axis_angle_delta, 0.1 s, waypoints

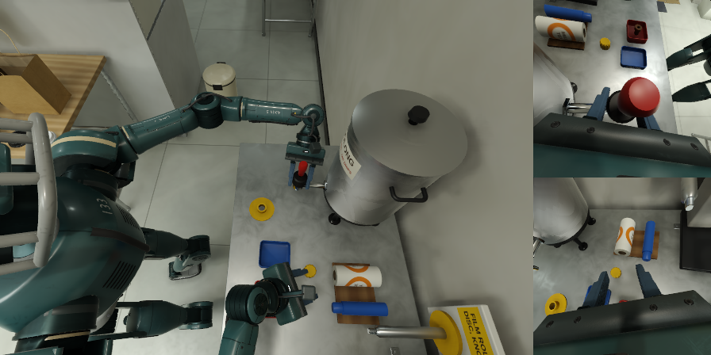R 533 -132 189, 67 12 -73, 18 -98 0, 48. L 578 159 157, -23 -64 -74, -94 33 1, 43. Base. Camera 421 -180 839, 8 48 -87, 99 -14 1

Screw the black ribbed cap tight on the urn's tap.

right position: 0.0 0.0 0.0
left position: 0.1 0.2 0.1; rotation: -0.18 -0.70 0.69 1.0; gripper: 5.7
